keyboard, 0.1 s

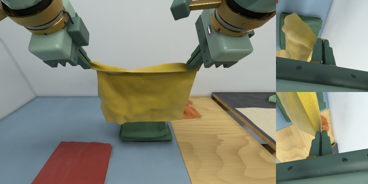R 149 80 278, 0 75 67, 0 -67 75, 3. L -142 77 276, 0 75 67, -9 -66 74, 4. Base. Head 0 31. Camera 1312, 0 52 85, 100 0 0

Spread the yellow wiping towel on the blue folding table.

R> z2 L> z2 B 0 4 0.0
